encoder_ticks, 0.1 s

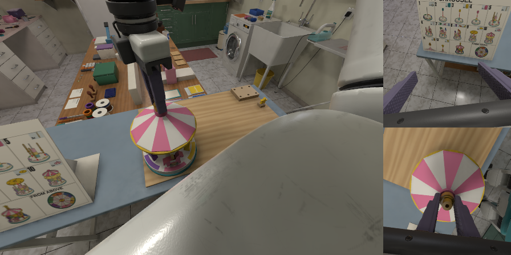R joints 145 29 -126 107 134 -76 151, 392 -134 268, 0 0 -100, -100 6 0, 28. L joints 124 117 -52 137 117 -109 25, 234 420 351, 65 0 -76, 0 -100 0, 128. Torso joints 395. Base. Head -37 52. Camera 130 -45 498, 49 -38 -78, -61 -80 0
3697,2374,614,3266,3578,1178,3763,28,3464,3380,1452,3607,3377,803,2337,128,395,0,0,2048,1623,2636

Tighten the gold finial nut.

3696,2375,614,3266,3577,1177,3761,44,3464,3380,1452,3607,3377,803,2337,128,395,0,0,2048,1625,2635
